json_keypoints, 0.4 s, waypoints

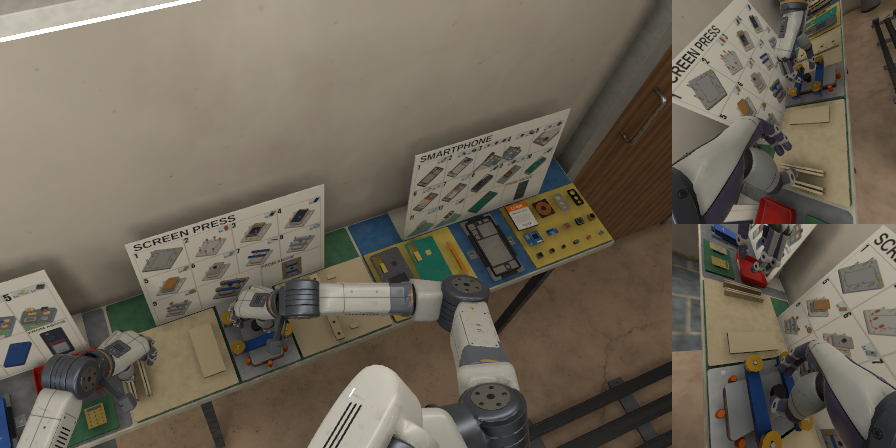R 496 17 80, 0 -1 -100, 68 73 0, 37, tips 15 21 124, 23 73 126, 6 73 125, -10 40 66, -22 39 59. L 479 265 119, 0 0 -100, -57 82 0, 26, tips 15 -26 124, 24 -68 125, 7 -67 125, -10 -41 66, -21 -39 59. Base. Camera -12 158 1404, 44 -27 -86, -40 -91 8
{"right": {"points": [495.8, 17.7, 199.5, 476.4, -4.0, 79.7, 515.1, 37.8, 79.4], "thumb": [14.8, 20.8, 124.2], "index": [23.5, 72.7, 125.5], "middle": [6.2, 72.8, 125.0], "ring": [-10.0, 40.4, 66.3], "little": [-21.6, 38.6, 59.3]}, "left": {"points": [479.0, 265.2, 239.0, 465.4, 284.2, 119.1, 491.9, 246.3, 119.0], "thumb": [14.6, -26.2, 124.4], "index": [23.8, -67.6, 125.3], "middle": [6.7, -67.4, 124.8], "ring": [-10.3, -40.6, 65.6], "little": [-21.2, -39.4, 59.3]}, "base": [0.0, 0.0, 0.000]}

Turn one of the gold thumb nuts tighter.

{"right": {"points": [476.0, 47.9, 201.8, 471.8, 19.5, 81.8, 480.4, 75.8, 81.8], "thumb": [14.6, 20.3, 124.1], "middle": [6.2, 73.3, 125.0], "ring": [-10.1, 40.3, 65.5], "little": [-21.3, 38.6, 59.4]}, "left": {"points": [478.9, 265.4, 238.4, 465.2, 284.3, 118.5, 491.8, 246.5, 118.4], "thumb": [14.7, -26.3, 124.4], "middle": [6.8, -67.1, 124.8], "ring": [-10.3, -40.6, 65.4], "little": [-20.9, -39.5, 59.4]}, "base": [0.0, -0.1, 0.000]}
